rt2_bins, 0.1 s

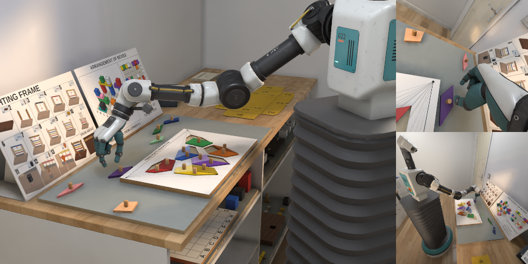R 605 -406 923, 0 0 -100, 94 33 0, 17, tips 14 24 124, 15 70 125, 6 44 74, -10 40 66, -22 39 59. Base. Camera 991 1062 1567, -40 -85 -34, -91 42 0

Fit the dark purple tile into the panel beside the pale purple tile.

0 125 129 128 128 127 129 209 128 128 128 128 128 128 128 128 128 128 128 128 128 128 128 128 128 128
